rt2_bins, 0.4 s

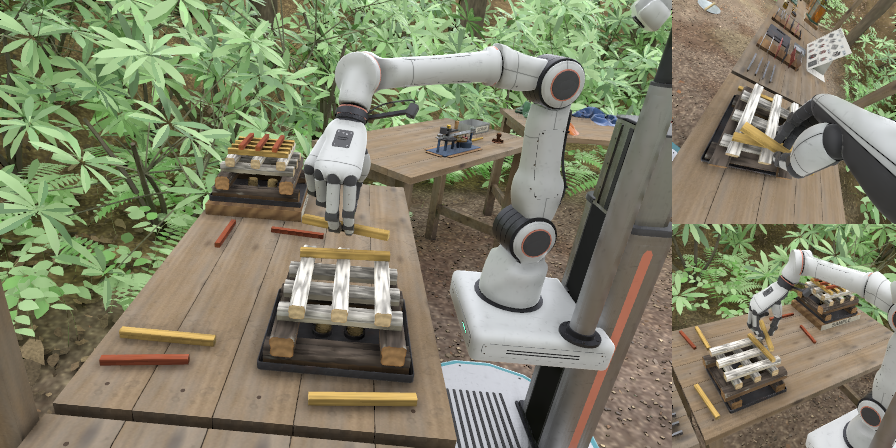R 494 201 208, -3 -8 -100, 25 97 -9, 13, tips 21 51 176, 33 85 178, 9 84 178, -14 61 79, -31 60 72. Base. Camera 493 1058 600, 2 -91 -42, -100 -5 6

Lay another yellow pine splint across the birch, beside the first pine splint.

0 125 172 116 127 127 171 255 128 128 128 128 128 128 128 128 128 128 128 128 128 128 128 128 128 128
